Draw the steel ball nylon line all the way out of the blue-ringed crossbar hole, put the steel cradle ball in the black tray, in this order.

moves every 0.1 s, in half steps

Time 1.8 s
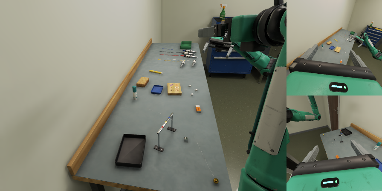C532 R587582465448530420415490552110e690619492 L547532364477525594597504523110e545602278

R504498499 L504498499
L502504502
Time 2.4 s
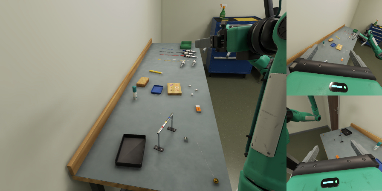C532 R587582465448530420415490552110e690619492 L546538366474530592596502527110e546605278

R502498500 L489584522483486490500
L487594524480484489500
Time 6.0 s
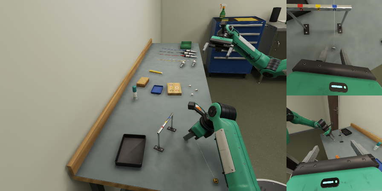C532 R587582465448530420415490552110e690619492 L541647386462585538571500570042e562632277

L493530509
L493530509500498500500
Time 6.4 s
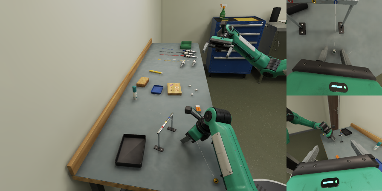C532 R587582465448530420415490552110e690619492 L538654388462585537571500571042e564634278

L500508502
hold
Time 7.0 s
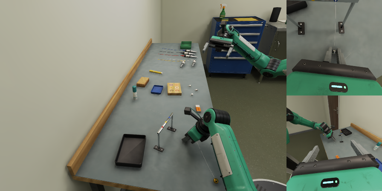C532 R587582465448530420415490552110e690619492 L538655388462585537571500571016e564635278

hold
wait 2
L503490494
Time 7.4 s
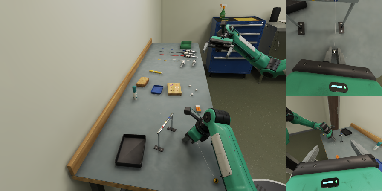C532 R587582465448530420415490552110e690619492 L538655388462585537571500571016e564635278

L504480487500502500500
L503466479500504500500e496484484
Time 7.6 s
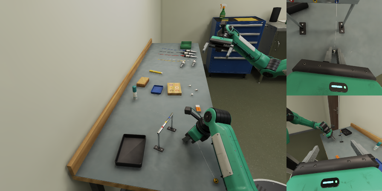C532 R587582465448530420415490552110e690619492 L538654387463585538571500571016e564633277

L502454473500504502500e493474479
L504452469500504500500
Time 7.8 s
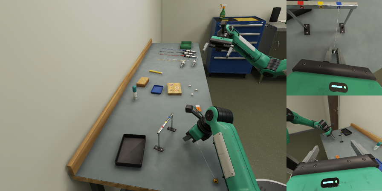C532 R587582465448530420415490552110e690619492 L539649384463585538572500569016e563630274

L504450467500504500500
L503446465500506500500
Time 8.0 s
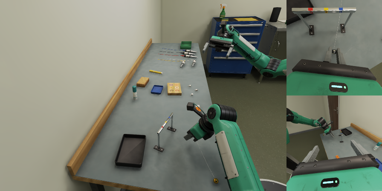C532 R587582465448530420415490552110e690619492 L539643380464585539573500568016e562626271

L505442461498506500500
L506438457498508500500
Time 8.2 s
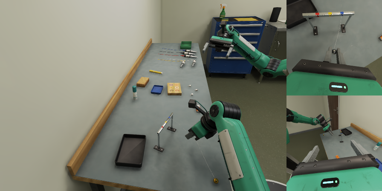C532 R587582465448530420415490552110e690619492 L539637376465585540575500566016e562620266

L506436453500510500500
L505436451500508500500
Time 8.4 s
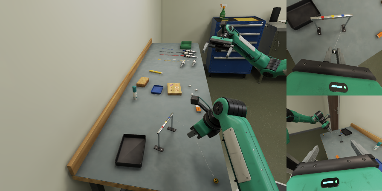C532 R587582465448530420415490552110e690619492 L539630371466585541577500563016e564617262

L503438451498506500500
L503436451498506500500
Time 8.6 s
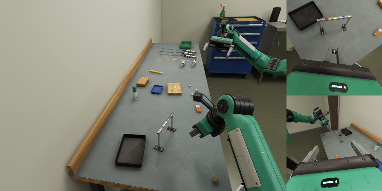C532 R587582465448530420415490552110e690619492 L540624365467585542579500561016e566617259

L505436451500506498500
L505436451500506498500
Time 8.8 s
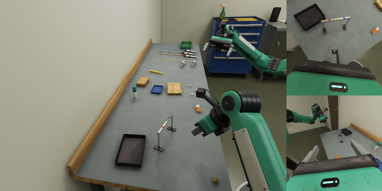C532 R587582465448530420415490552110e690619492 L540617360469585543581500559016e568618258

R504498499 L503438451498504500500
L504438453498504500500e495492497
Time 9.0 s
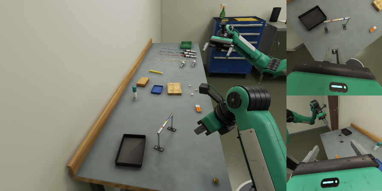C532 R587582465448530420415490552110e690618492 L540610355470585543582500558016e569619258

L504436453e496472484
L504442455500502500500e502458473
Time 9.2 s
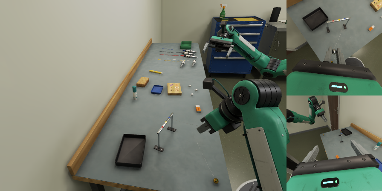C532 R587582465448530420415490552110e690619492 L540603350470585543582500557016e569617257

L505448461500502500500e501466478
L504462471500502500500e500478488
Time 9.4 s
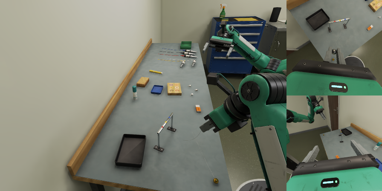C532 R587582465448530420415490552110e690619492 L541599346471585543583500556016e569613254

L502476484e499484494
L503488494e497488496
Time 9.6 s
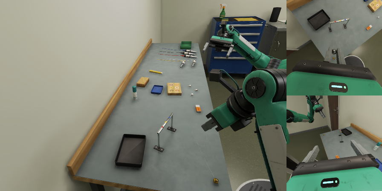C532 R587582465448530420415490552110e690618492 L541595343471585544583500555016e569612253

hold
hold
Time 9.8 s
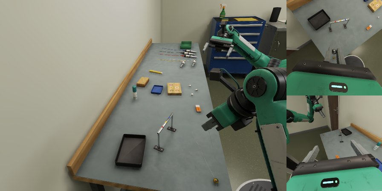C532 R587582465448530420415490552110e690619492 L541594343471585544583500556016e569611253

hold
hold
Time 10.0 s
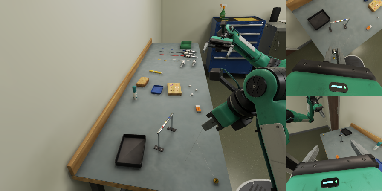C532 R587582465448530420415490552110e690619492 L541594343471585543583500556016e569611253

hold
hold
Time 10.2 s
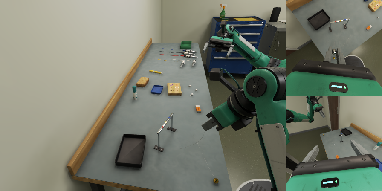C532 R587582465448530420415490552110e690619492 L541594343471585544583500556016e569611253

hold
hold
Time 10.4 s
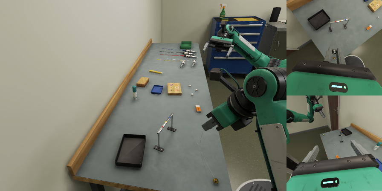C532 R587582465448530420415490552110e690619492 L541594343471585544583500556016e569611253

hold
hold
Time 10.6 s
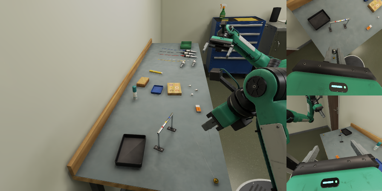C532 R587582465448530420415490552110e690619492 L541594343471585544583500556016e569611253

hold
hold
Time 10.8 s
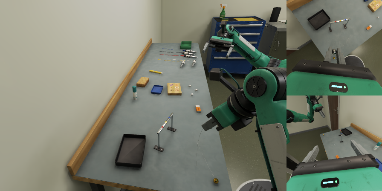C532 R587582465448530420415490552110e690619492 L541594343471585544583500556016e569611253

hold
hold
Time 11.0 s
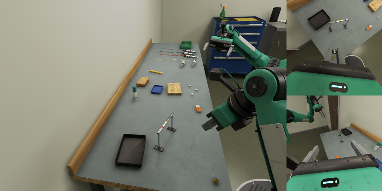C532 R587582465448530420415490552110e690619492 L541594343471585544583500556016e569611253

hold
hold
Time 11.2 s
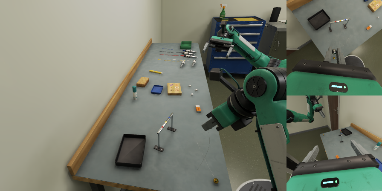C532 R587582465448530420415490552110e690619492 L541594343471585544583500556016e569611253

hold
hold
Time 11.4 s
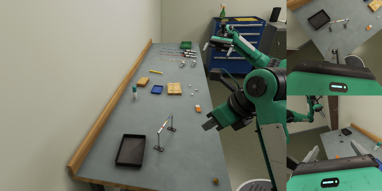C532 R587582465448530420415490552110e690619492 L541594343471585544583500556016e569611253

hold
hold
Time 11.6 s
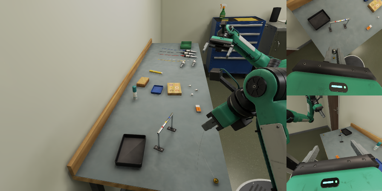C532 R587582465448530420415490552110e690619492 L541594343471585544583500556016e569611253

hold
hold
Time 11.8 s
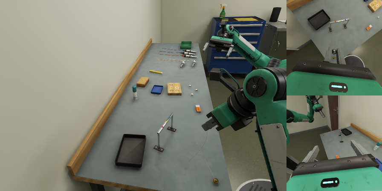C532 R587582465448530420415490552110e690619492 L541594343471585544583500556016e569611253

hold
hold
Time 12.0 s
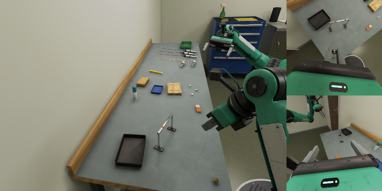C532 R587582465448530420415490552110e690619492 L541594343471585544583500556016e569611253

hold
hold
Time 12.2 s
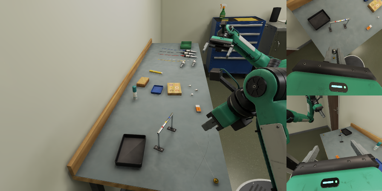C532 R587582465448530420415490552110e690619492 L541594343471585544583500556016e569611253

hold
hold
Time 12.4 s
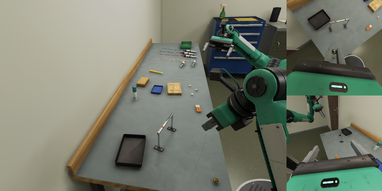C532 R587582465448530420415490552110e690619492 L541594343471585544583500556016e569611253

hold
hold
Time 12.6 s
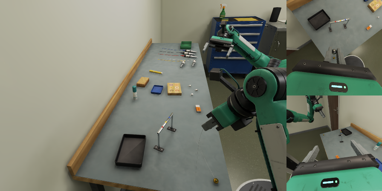C532 R587582465448530420415490552110e690619492 L541594343471585544583500556016e569611253

hold
hold
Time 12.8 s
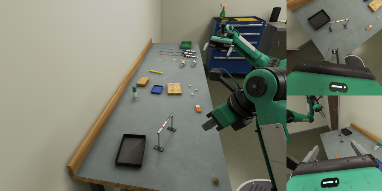C532 R587582465448530420415490552110e690619492 L541594343471585544583500556016e569611253

hold
hold
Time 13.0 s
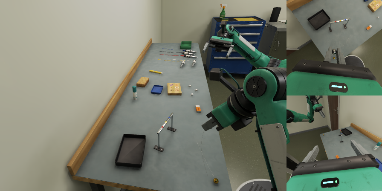C532 R587582465448530420415490552110e690619492 L541594343471585544583500556016e569611253

hold
hold
